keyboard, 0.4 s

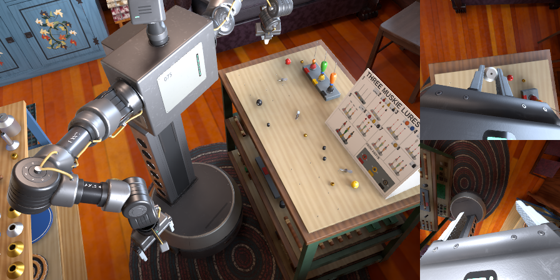R -266 1113 449, 0 100 0, -64 0 -77, 110. L 166 1165 1476, 1 86 51, 100 0 -2, 25. Base. Camera 1355, -7 80 60, 100 9 0

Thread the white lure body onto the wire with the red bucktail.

L> d60 r40 s8 i2 e16 x4
